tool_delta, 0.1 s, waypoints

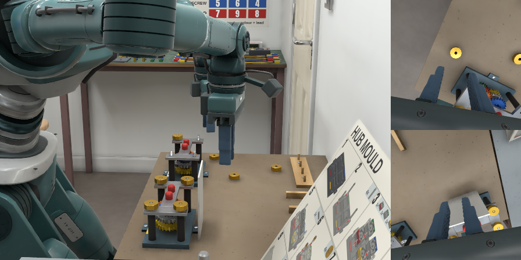R 55 335 970, 0 100 0, -23 0 -97, 21. L 32 391 1369, 0 100 0, 17 0 -99, 38. Base. Camera 485, 0 28 96, 100 1 0

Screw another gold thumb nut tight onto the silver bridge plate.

R500500500 L515495538500500488500 B500500500
